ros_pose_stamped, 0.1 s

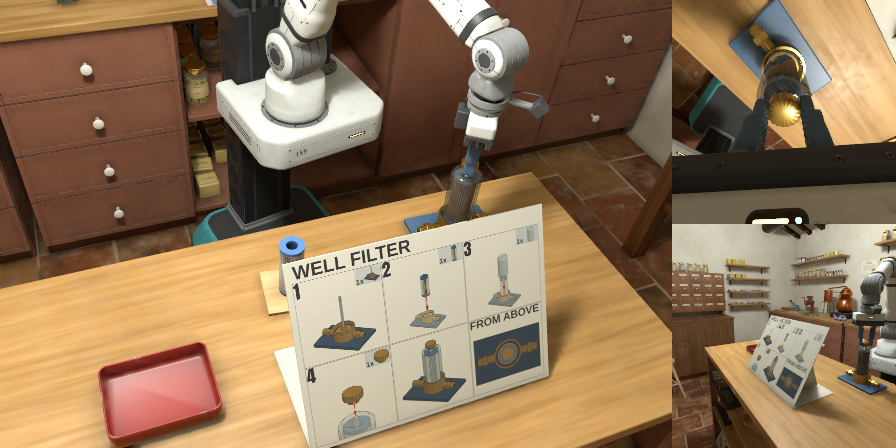R 591 72 184, 0 -1 -100, 71 -71 1, 31. Camera 1261 -674 956, -59 40 -70, 51 86 6
pose: {position: {x: 0.5910, y: 0.0722, z: 0.1845}, orientation: {x: 0.924, y: 0.383, z: -0.003, w: 0.005}}
gripper: {position: 0.0307}

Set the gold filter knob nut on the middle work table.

pose: {position: {x: 0.5912, y: 0.0721, z: 0.1842}, orientation: {x: 0.881, y: 0.473, z: -0.004, w: 0.001}}
gripper: {position: 0.0007}
